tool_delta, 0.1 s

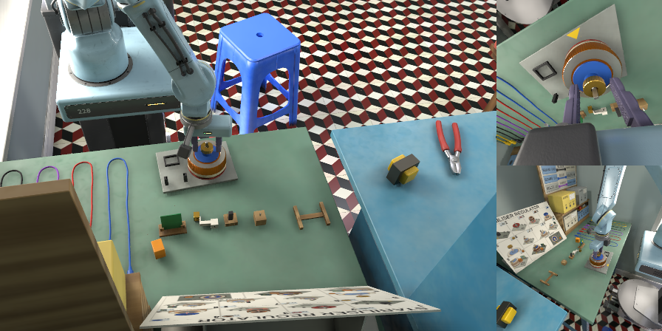R -75 796 693, 0 100 0, 100 0 2, 42. Base. Camera 875, 4 78 63, 100 -5 0

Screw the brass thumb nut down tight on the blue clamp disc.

R499506500500500493500 B500500500
